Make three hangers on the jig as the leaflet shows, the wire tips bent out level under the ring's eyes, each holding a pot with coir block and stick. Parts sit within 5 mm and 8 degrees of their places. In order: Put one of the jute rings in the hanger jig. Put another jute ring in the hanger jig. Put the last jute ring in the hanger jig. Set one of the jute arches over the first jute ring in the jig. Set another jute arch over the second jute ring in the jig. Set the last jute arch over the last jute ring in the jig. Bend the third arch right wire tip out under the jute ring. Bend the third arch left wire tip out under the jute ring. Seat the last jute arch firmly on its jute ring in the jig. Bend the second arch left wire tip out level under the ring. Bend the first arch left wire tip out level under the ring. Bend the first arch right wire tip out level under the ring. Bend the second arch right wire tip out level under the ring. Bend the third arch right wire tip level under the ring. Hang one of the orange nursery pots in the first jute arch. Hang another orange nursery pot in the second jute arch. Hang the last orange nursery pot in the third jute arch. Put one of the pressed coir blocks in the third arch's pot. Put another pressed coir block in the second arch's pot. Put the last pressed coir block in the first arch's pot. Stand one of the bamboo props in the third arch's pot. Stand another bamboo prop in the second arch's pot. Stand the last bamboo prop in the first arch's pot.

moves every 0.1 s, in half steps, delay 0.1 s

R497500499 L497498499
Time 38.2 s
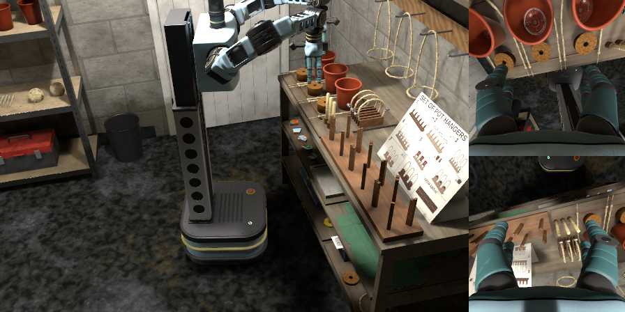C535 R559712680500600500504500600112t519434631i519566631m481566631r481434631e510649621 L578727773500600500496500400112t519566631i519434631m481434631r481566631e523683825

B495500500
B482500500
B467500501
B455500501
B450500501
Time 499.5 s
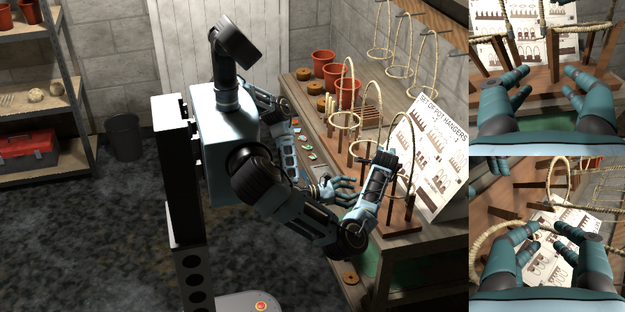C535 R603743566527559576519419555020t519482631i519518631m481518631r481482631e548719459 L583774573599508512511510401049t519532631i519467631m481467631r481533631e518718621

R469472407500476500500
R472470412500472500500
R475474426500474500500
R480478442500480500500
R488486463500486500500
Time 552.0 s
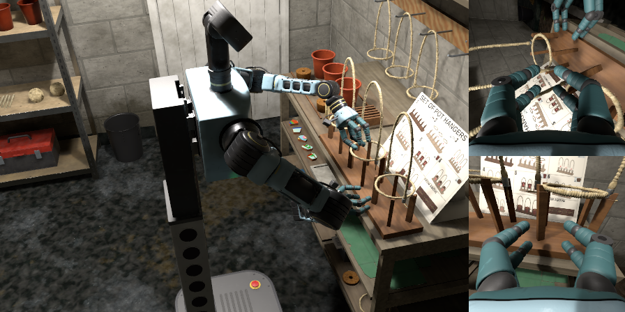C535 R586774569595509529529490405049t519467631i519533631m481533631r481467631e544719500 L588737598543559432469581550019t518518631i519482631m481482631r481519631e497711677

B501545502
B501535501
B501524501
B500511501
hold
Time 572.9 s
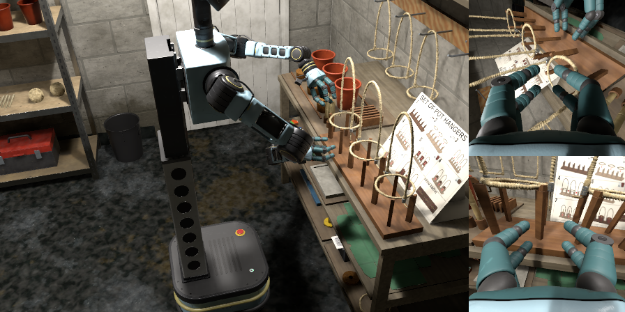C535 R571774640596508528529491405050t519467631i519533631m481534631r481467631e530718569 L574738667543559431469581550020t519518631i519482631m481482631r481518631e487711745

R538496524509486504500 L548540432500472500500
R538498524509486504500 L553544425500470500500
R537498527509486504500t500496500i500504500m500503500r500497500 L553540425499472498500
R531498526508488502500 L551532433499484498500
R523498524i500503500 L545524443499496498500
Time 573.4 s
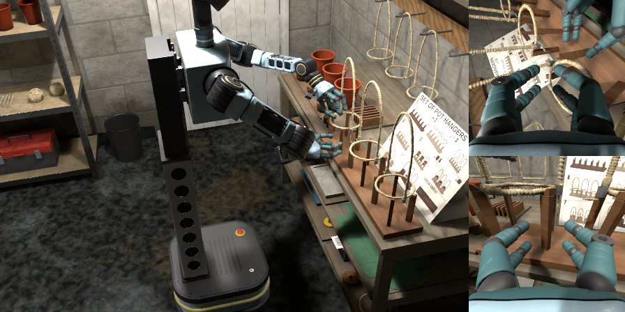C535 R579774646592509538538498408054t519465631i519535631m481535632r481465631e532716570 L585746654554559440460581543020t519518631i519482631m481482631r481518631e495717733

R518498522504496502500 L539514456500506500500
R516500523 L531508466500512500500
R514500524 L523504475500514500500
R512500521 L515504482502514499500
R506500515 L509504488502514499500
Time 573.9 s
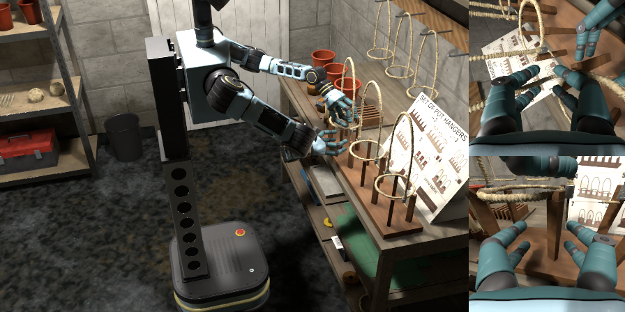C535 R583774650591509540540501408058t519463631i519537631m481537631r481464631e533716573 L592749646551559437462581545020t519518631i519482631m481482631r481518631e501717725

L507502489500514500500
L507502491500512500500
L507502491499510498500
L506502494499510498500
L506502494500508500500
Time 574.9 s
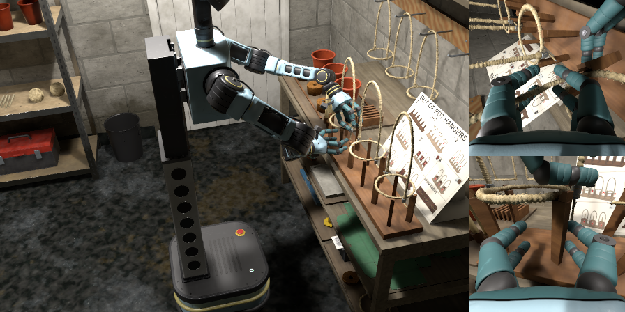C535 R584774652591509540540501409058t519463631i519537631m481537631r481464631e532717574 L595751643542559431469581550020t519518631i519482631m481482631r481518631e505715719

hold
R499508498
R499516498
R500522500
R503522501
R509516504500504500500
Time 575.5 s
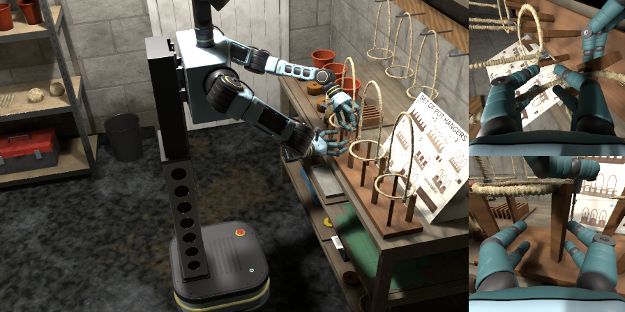C535 R584777652591509540540501408058t519463631i519537631m481537631r481464631e531718576 L595751643542559431469581550020t519518631i519482631m481482631r481518631e505715719

R515510505500506500500
R518506508500508500500
R521504508500508500500
R522502510500508500500
R521500508500508500500
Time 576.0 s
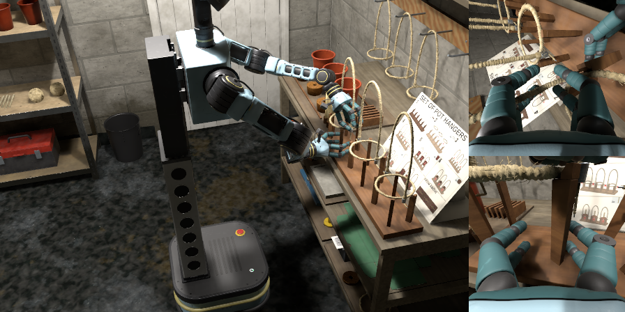C535 R587779653593509537537501407058t519463631i519537631m481537631r481464631e530720579 L595751643542559431469581550020t519518631i519482631m481482631r481518631e505715719

R514500508
hold
R501498502500502500500
hold
hold
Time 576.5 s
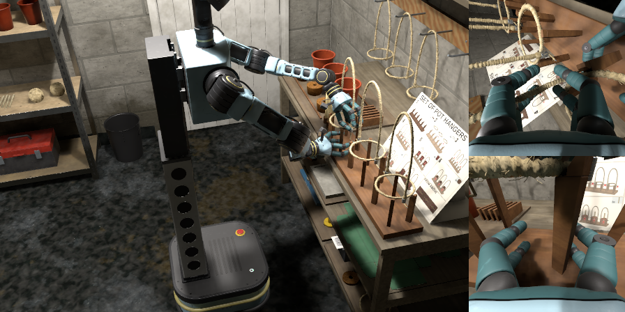C535 R591779654594509533533501406058t519463631i519537631m481537631r481464631e530721582 L595751643542559431469581550020t519518631i519482631m481482631r481518631e505715719

hold
L500500500
R498498501 L502500499
L502500499
R498496501 L500502500
R498492501
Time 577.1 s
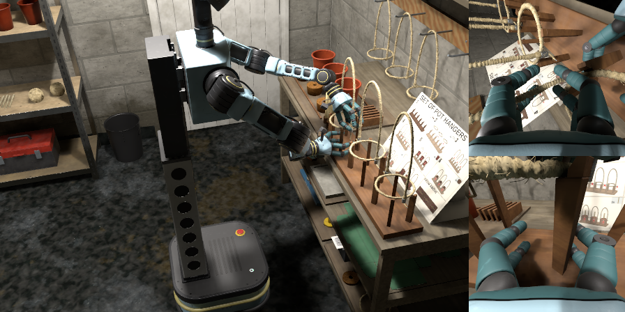C535 R591779654594509533533501406058t519463631i519537631m481537631r481464631e530721582 L596752643542559431469581550020t519518631i519482631m481482631r481518631e505715719

R497490499 L498504501
R497490499 L498506501
R497490499 L497508499
R500488500 L497510499
R500488500 L497512499t500501500
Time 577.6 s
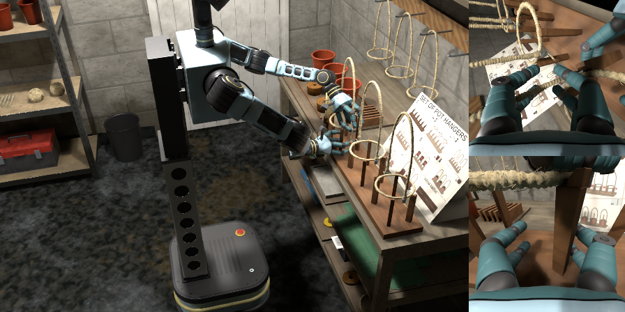C535 R590778654594509533533501406058t519463631i519537631m481537631r481464631e530720582 L596752643542559431469581550019t519517631i519482631m481482631r481517631e505716719

R500488500 L497514499
R499486498 L497514499t500504501r500504501
R501488497 L496514500r500506501
Ri500505500 Lt500507501r500507502
Lt500508502r500508502
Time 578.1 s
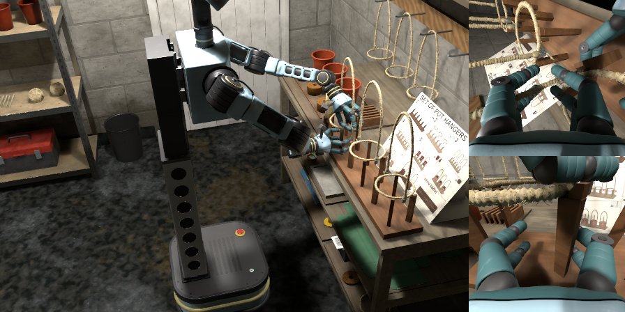C535 R590776655594508533533501406052t519463631i519532631m481537631r481464631e531719581 L596753643543559431470581550015t519513630i519482631m481482631r481513629e505716718

Ri500509501 Lt500509502r500509502
Ri500510501 Lt500510503r500510503
Ri500511501 Lt500511502r500511503
R502498499498498501500t500498500i500515500m500503500r500497500 L497512499t500512502r500512503
R502498503498494501500i500517500 L497510499t500512502r500513503
R500498507498490501500t500496500i500520500m500505500r500495500 L497508499t500512503r500513503
R499498510500488500500i500520499 L497506499t500512503r500513503
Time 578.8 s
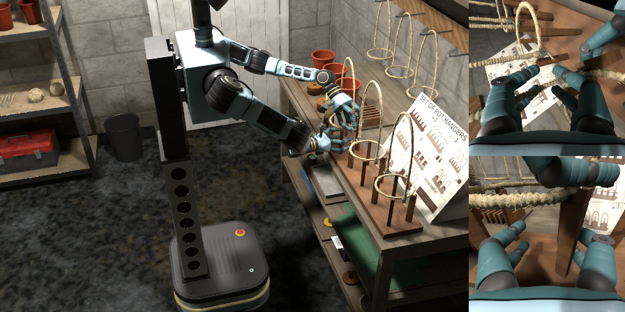C535 R589775656593509535535500406058t519461631i519535631m481539631r481461631e531719581 L596752643543559431469581550018t518516630i519482631m481482631r481516630e506716718

R499498510500484500500t500495500i500522498m500505500r500495500 L497506499
R499496510500482500500i500521498r500496500 L497506499
R500496507500482500500t500495500i500521497m500505500r500495500
R499498505500480500500i500519497r500496500 L498508501t500507501r500510502
R499500503500480500500t500495500i500519496m500505500r500495500
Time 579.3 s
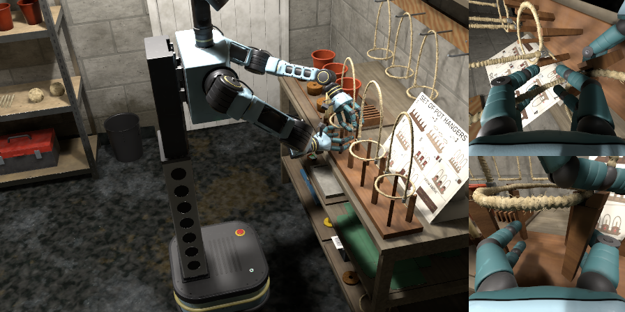C535 R588775659589508545546500411080t519454631i519550631m481546631r481455631e532717579 L596752643543559431469581550023t518521632i519482631m481482631r481519631e506715718

R498500501500480500500m500504500e513482490 Lt500505500
R499500498500482500500t500496500i500517496m500505500r500495500 Lr500509502
R501500497498484501500i500515496m500504500 L498510501t500504500
R501500497499488503500t500497500i500514496m500505499r500496500 L498512501t500502500i500501500m500501500r500503501
Rm500504499 L497514502t500496498i500506498m500506498r500494498
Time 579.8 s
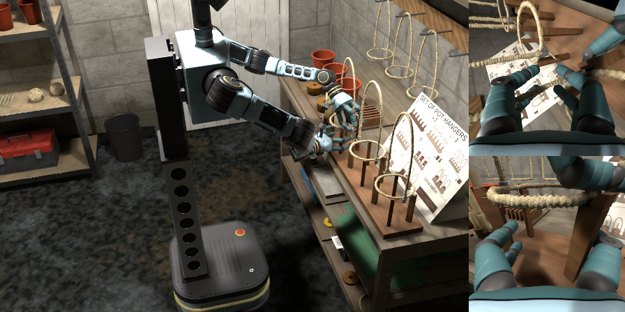C535 R587775660583508555555500417091t519449632i519557630m481553631r481449631e534715578 L596752643543559431470581550022t519520631i519482631m481482631r481519631e506716718

R504500495501498502500t500495500i500514496r500495500 L497514502t500492498i500511497m500511497r500488496
R506502494500502500500t500494499m500501500 L497514502t500493498i500512496m500512496r500488496
R506502494500504500500t500491499i500514496m500502501r500492500 Li500506498m500506498r500495498
R503502494501506502500t500491499r500492499 L498508501t500508503i500492503m500491503r500509503
R503502494501506502500t499489498i500516495m500503500r500490498 L498508501t500512504i500487504
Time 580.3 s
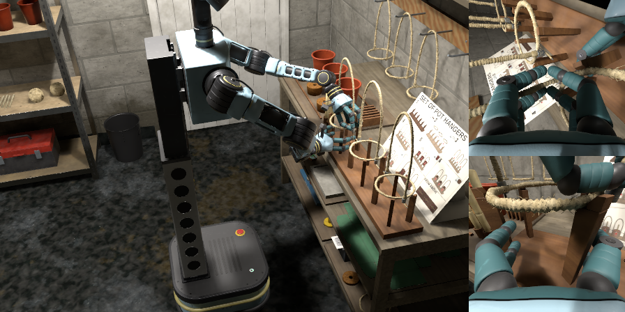C535 R588775659583508555555499417096t519446632i519558631m481557631r481446632e534714577 L596753644542559431469581550000t519508627i519492628m481492628r481508628e506716718

R503502494501508502500t499489498r500490498 Lt500514505i500487504r500511504
Rt499487497i500520494m500504500r500488498 L498512504t500513504i500491502r500511503
R504502495501506502500t500488497i500520493r500488498 Lt500514503i500494501r500512503
R502500496501506502500t500487496i500522491m500505500r500487496 L496514505t500514503r500513503
R503498498500506500500t500488496i500521491r500488496 Lt500515503i500499500r500514503
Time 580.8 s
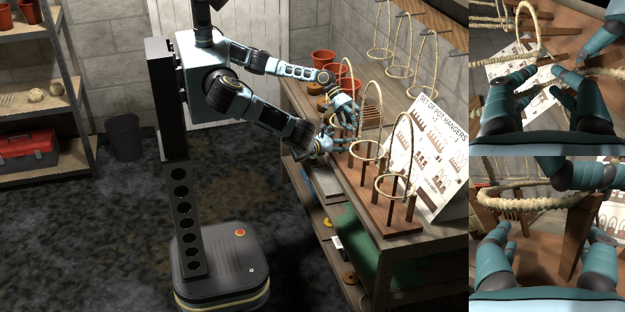C535 R588775658585509551551500414108t519438632i519562632m481561631r481438632e534715577 L596753643543559431469581550020t519514630i519478632m481483631r481512629e506716718

R503496498500506500500t500488496i500522490m500504500r500487496 Lt500515503r500514503
R502492499t500489496i500520490r500488496 Li500501499r500515503
R502490499 Lt500515502i500502499r500516503
R500488500i500512492 Lt500515502i500503499r500516503
R499486498t500494497i500510494 Lt500515502i500503499r500517503
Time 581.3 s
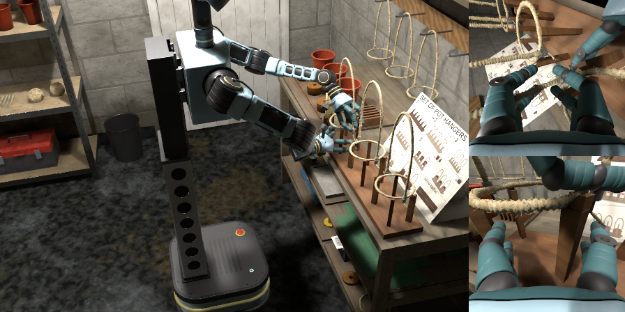C535 R589775656587509549549500413112t518431630i519573629m481566631r481431631e534715577 L596752643543559431469581550021t519516631i519479631m481482631r481514630e506716718

R499484498i500508495r500494496 Lt500515502r500517503
R499486498t501496498i500506496r500495496 Lt500515502i500502500r500518503
Rt501497498i500505497r500496496
R500492500499500498500t501498499i500503498r500497497 Lr500516503
Rt501499499i500502498
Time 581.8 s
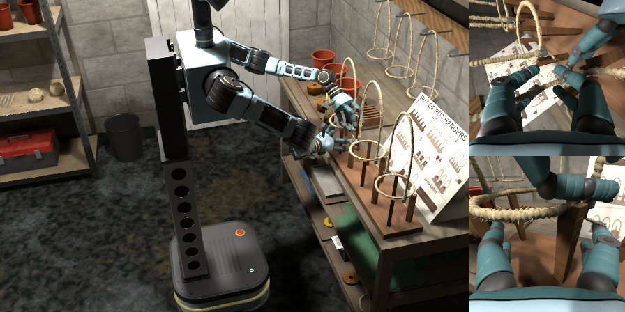C535 R589773656587509548548501413112t518429629i519574628m481566631r481431629e534714576 L596752643543559431469581550020t519518631i519482631m481482631r481518631e506716718

Rt500500499i500500499r500498498
Rt500502500i500500499r500499500
Rt500503501i500499500
Rt500504502i500499501r500500501
R498494501i500498501r500501501 Lr500515503
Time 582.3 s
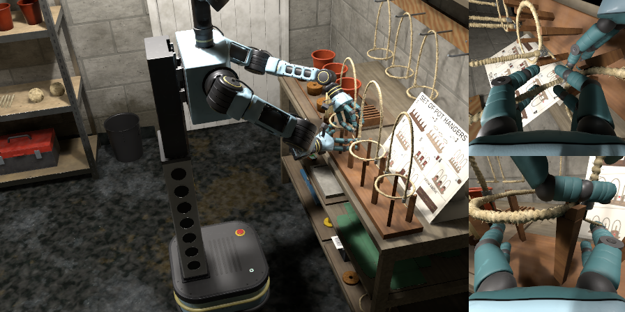C535 R589773656587508548548502413112t519432630i519571628m481566631r481430629e534714576 L596752643543559431469581550021t519519631i519482631m481482631r481519631e506716718

R499492503497502499500i500497502r500502501 L495518503t500512502
R501488502i500496502r500503502
R501488502
R501488502496502498500i500496502r500502501 Lr500514503
R501488502i500495502 L494518501
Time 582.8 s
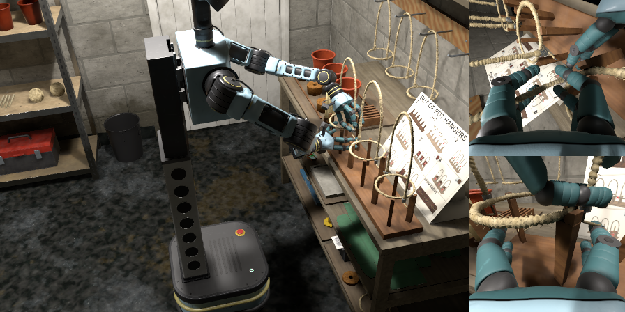C535 R589771656588508547547503412112t519434631i519570629m481566631r481433631e535714575 L596752643543559431469581550021t519519631i519482631m481482631r481519631e506716718

Ri500494503 Lt500511502
hold
R500496504495500499500i500493503
Ri500492503 Lt500510501r500513503
Lt500509501
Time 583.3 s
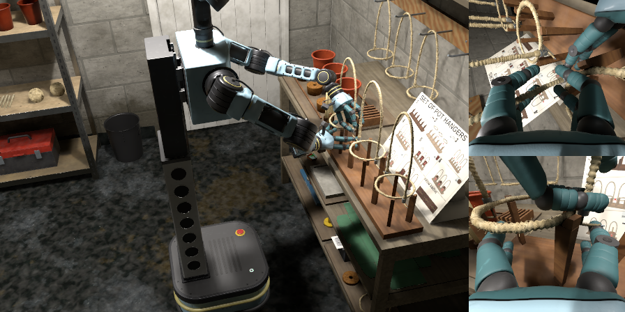C535 R590770656588508546546503411112t519434631i519569630m481566631r481434631e535713575 L596752643543559432469581550022t519520632i519482631m481482631r481519631e506716718

Ri500491503
L496516500
R499500503i500490504 L496514500r500513502
R499504503 L496510500t500509501
R499506503 L496508500r500512502
R499508503i500492503 L497506499t500507501
R499510503 L497504499
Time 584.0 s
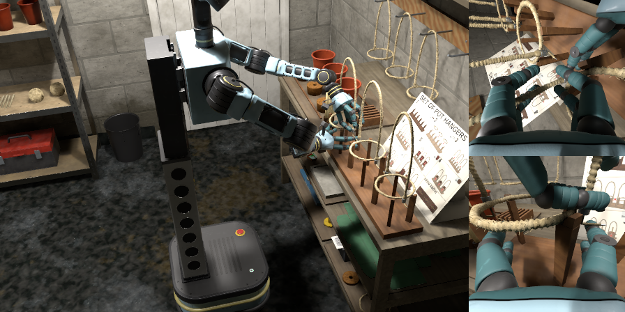C535 R590771656588508546546502411112t519434631i519563633m481566631r481434631e535714576 L596752643543559431469581550023t519521631i519482631m481482631r481520632e506715718

R498510504 Lt500505501r500510502
Ri500498500 Lt500504501r500509502
Ri500503499 Lt500502501r500508501
R499502498i500506498 L497504502r500507501
Ri500506498 Lt500500501r500506501
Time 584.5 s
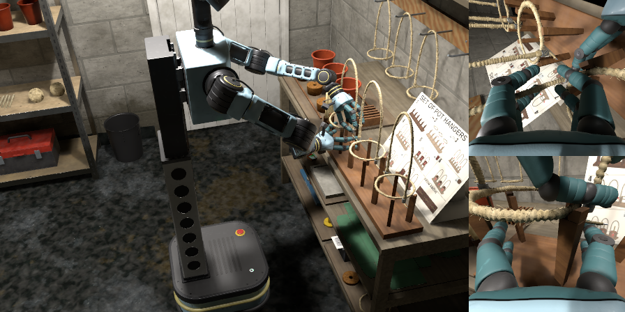C535 R590772656588509547547500412112t519434631i519562633m481566631r481434631e534714576 L596752643543559431470581550024t519522632i519482631m481482631r481521632e506715718

Lt500499500r500506501
Lr500505501
Lt500498499r500505501
Lt500498499r500504501
Lt500498499
R498498501 L497504499t500498499r500504500
Rt500501500m500499500r500501500 Lr500504500
R499500503500504500500t500505502i500493502m500492503r500508503 Lt500499500r500503500
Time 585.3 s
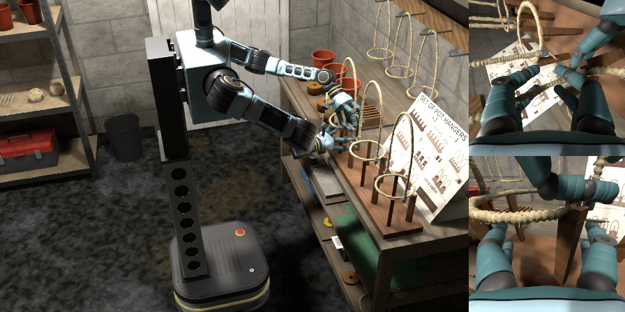C535 R590773656588509547547500412112t519434631i519565631m481566631r481434631e534714576 L596752643543559431470581550021t519519631i519482631m481482631r481520632e506716718

R501500502500506500500t500505500i500496500m500496500r500504500
R501500502500510500500t500509503i500487504m500487504r500513504
R504500502500512500500t500502499i500499499m500499499r500501499
R505498504499514498500t500500499 Lr500503501
R506500506497514499500t500505501i500493501m500493501r500507501
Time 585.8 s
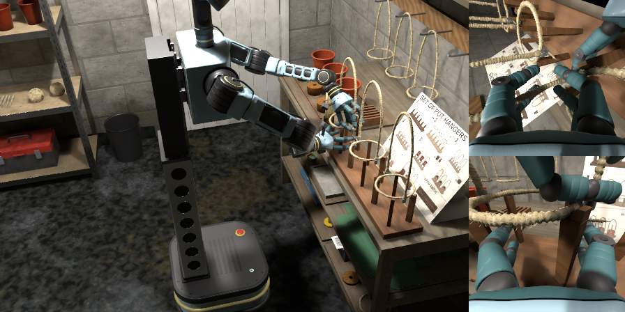C535 R591773657591509542542500409100t519441632i519557633m481558633r481442633e533716579 L596752643543559431470581550020t519518631i519482631m481482631r481519631e506716718

R508500505497514499500t500502499i500500498m500500498r500500498
R506500503497514499500t500502499i500499498m500499498r500501498
R505498504497512499500i500501498m500501498r500499498 Lr500503501
R502500503497510499500t500506501i500490501m500490501r500510501
Rt500501500i500500499m500499500r500501500
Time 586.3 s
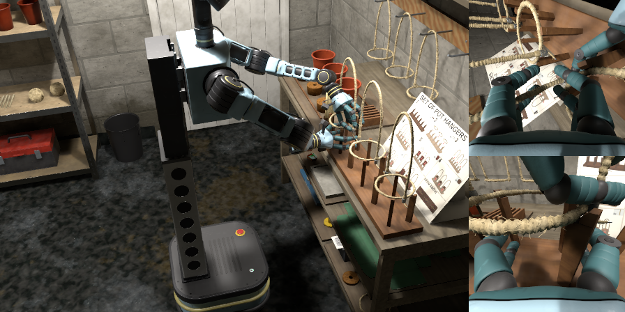C535 R592773657594509533534498406096t519444631i519556631m481556631r481444631e532717582 L596752643543559431470581550020t519518631i519482631m481482631r481519631e506716718

R500498500t500499500i500502500m500502500 Lr500502501
Rt500497499m500504499r500496499
hold
hold
hold
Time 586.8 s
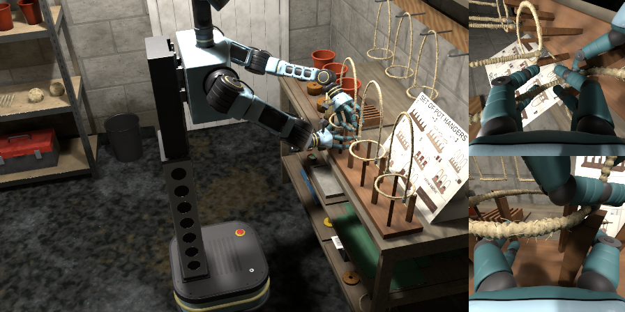C535 R592773658595509531531498405096t519444631i519556631m481556631r481445631e532718583 L596752643542559431469581550020t519518631i519482631m481482631r481518631e506716718

R498498501500498500500
R497496502
R495494503500496500500
R495492503499496498500 L497502499
R497492502
R497490502497498499500 L497504499
R498490501496498498500 L497506499
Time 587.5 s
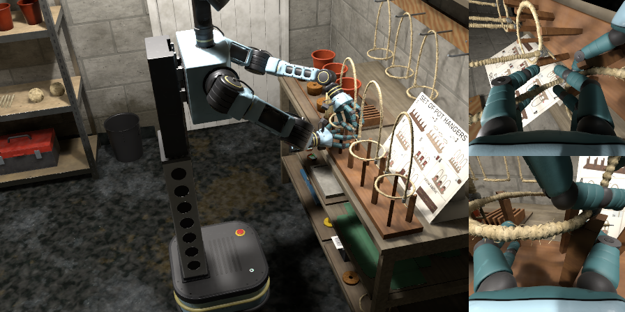C535 R592772658594509533533497406097t519444631i519557631m481556631r481444631e532717583 L596752643542559431469581550020t519518631i519482631m481482631r481518631e506716718

R498490501494500497500i500499499 L497508499
R498488501494500497500 L496510500
R498488501492500498500i500498500
R498486501491500496500 L497512499t500503501r500506502
L496514498t500505501
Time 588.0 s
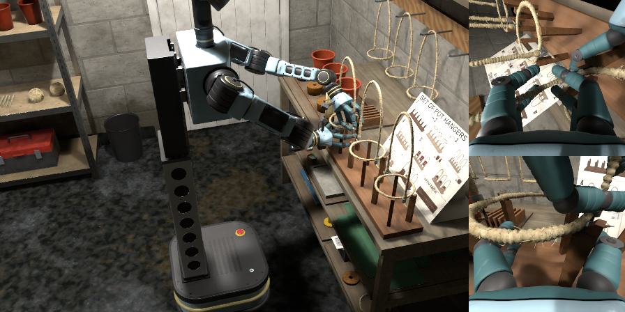C535 R592771658594509533534495406098t519444631i519558630m481556631r481444631e533716582 L596752644542559431469581550016t519514630i519482631m481482631r481514630e506716719

R498488501492500495500i500497501 Lt500506502r500509503
Lt500508502r500510503
Ri500496501 Lt500509503r500512503
Lt500510503r500513503
Lt500510503r500514503
R499488503i500496500 L496516498t500511502r500514503
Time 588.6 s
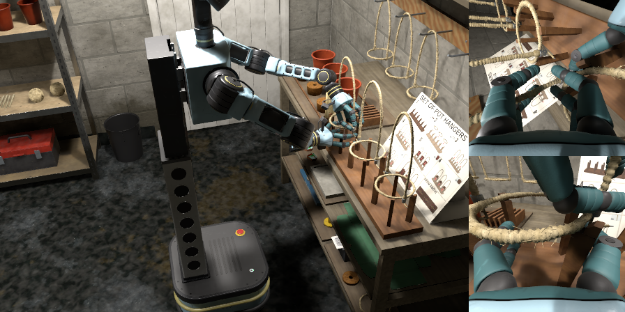C535 R592771658594509533534495406097t519444631i519557631m481556631r481444631e533716582 L596752644542559432469580551017t519515631i519482631m481482631r481514630e506715719

Lt500511502r500515503
L496518498t500511502r500515503
R499488503491500496500 Lt500511502r500515503
R499486503i500497501 L495520499t500511502r500516503
L495522499t500511502
R499484503490500494500 Lt500511502r500516503
Lt500512502r500517503
hold
Lr500518504
Lt500513503r500519504
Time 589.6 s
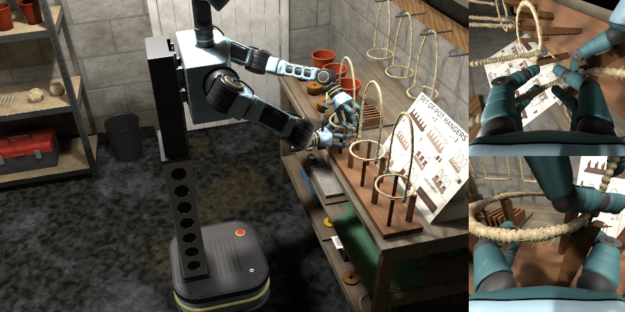C535 R592771658594509533534494406095t519444631i519555631m481556631r481444631e533716582 L596752644542560432469580551019t519517631i519482631m481482631r481516631e506715719

hold
Lr500519504
Ri500498500 Lt500513502r500520504
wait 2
Ri500499500 Lr500520503
hold
R500486504491500496500 L495522499
R500488504494500497500 L495520499
R500490504 L495518499r500520503
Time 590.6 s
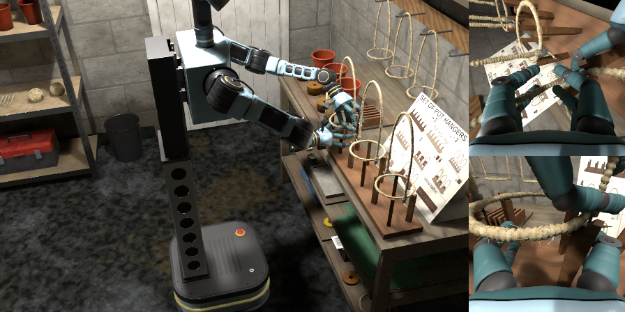C535 R592771658594509534534495406095t519444631i519555631m481556631r481444631e533716582 L596752644543560432469580551020t518519631i519482631m481482631r481518631e506715719

R501492502496500498500 L495514499
R501494502496502498500i500499500 L495514499
R501496502497502499500 L495512499
R500498500497500499500 L495512499t500509501
R500498500497500499500i500501500 Lt500507501
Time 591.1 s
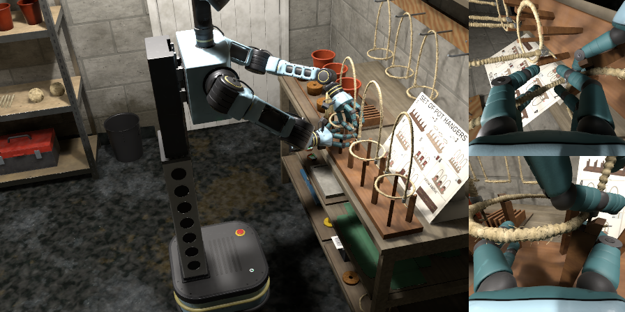C535 R592771658594508533533498406095t519444631i519555631m481556631r481444631e533717582 L596751643543559432469581551024t518522632i519482631m481482631r481521632e506715718

R500500500498500501500 L495510499r500515502
R500502500498500501500 Lt500504500
R500502500 L495508499t501503500r500513501
R499506498498500501500i500502500 Lt501502500r500512501
R499506498 Lt500501500r500511501
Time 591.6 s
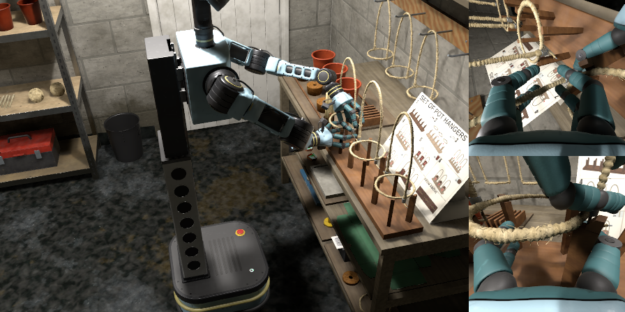C535 R592771659594508533533499406095t519444631i519555631m481556631r481444631e532717583 L596751643543559431470581551025t519523632i519482631m481482631r481522632e506715718

R499508498499500503500 L495506499t500500501
R499508498 Lt500499500r500510501
Lt500499500r500509502
L497502499t500498499
L497500499t500497499r500508501
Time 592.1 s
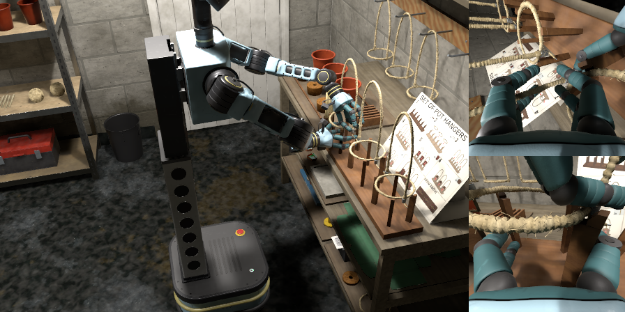C535 R592773658594509533533500406097t519444631i519557631m481556631r481444631e532718583 L596752643543559431470581550023t519521632i519482631m481482631r481521632e506716718

L497498499
L497494499t500498500r500506501
L496492500r500505501e505492504
Ri500499500 L496492500r500504501
L497492502r500502501
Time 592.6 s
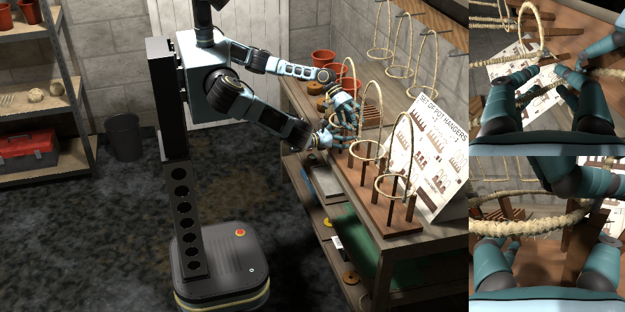C535 R592773658594509533533499406097t519444631i519557631m481556631r481444631e532718583 L596751643542559431469581550020t519519631i519482631m481482631r481524632e506715719

R497500499 Lr500499500
Lr500495499
L499496498r500493498
hold
hold
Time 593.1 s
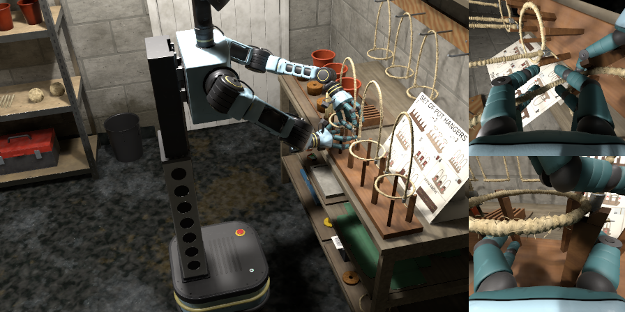C535 R592773658594509533533499406096t519444631i519556631m481556631r481444631e532718583 L596750643542559431469581550020t519518631i519482631m481482631r481520631e506714719

hold
R500498493 L494496501500498500500r500499500
R499498487502500499500 L493494504500496500500
R492498482 L491492505500492500500
R480500482 L490492506500490500500
R466502481 L489492509500486500500
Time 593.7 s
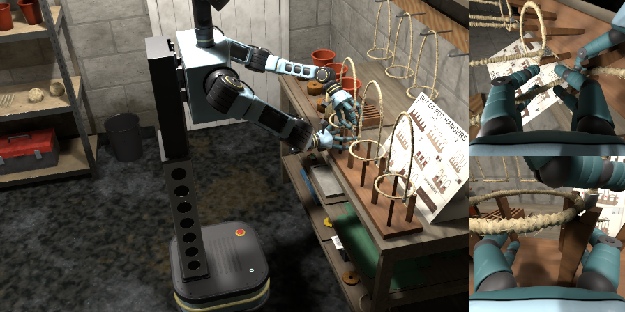C535 R591773656594508533533500406096t519444631i519556631m481556631r481444631e532718581 L595749644544559432468581549020t519518631i519482631m481482631r481518631e505714721

R454504481 L486492511500484500500
R443504482e497502483 L485492514500482500500
R436504482t500506500i500494500m500494500r500506500 L481490518500482500500
R438504478t500512500i500488500m500488500r500512500 L467486531500482500500
R446502476497500499500t500512500i500488500m500488500r500512500 L452480545500486500500
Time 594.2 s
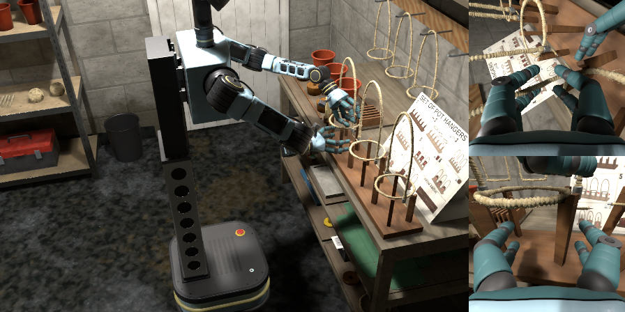C535 R581774653594508533533500406090t519447631i519553631m481553631r481447631e531719577 L593748647552559438462581545020t519518631i519482631m481482631r481518631e501715727

R459502473497502499500t500512500i500488500m500488500r500512500 L438472560500498500500
R468500470495504499500t500512500i500488500m500488500r500512500 L431464568500512500500
R477500469494504497500t500501500i500499500m500498500r500501500 L429460572500522500500
R481498467494504497500t500508499i500487499m500487499r500513499 L431458573500528500500
R482498466494504497500t500504500i500495500m500495500r500505500 L442464562500526500500
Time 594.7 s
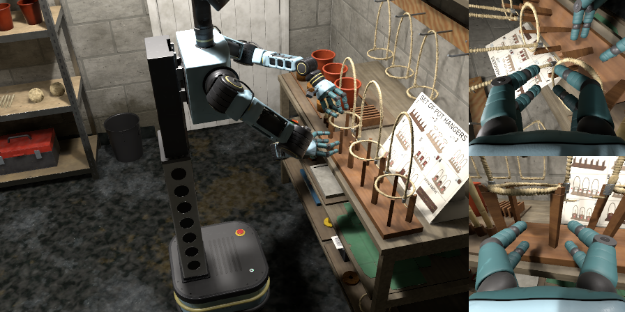C535 R574774648595509531532497405060t519463631i519539631m481538631r481462631e530719573 L582742658552559438463581545020t519518631i519482631m481482631r481518631e493713739

R481498465492504498500i500495500 L454470548500522500500
R483500464491506496500t500510499i500486498m500486498r500514498 L471480529500516500500
R484498465t500501500i500499500m500501500r500499500 L485488514
R488500475496504498500t500498500i500503500m500502500r500498500
R492500486497502499500
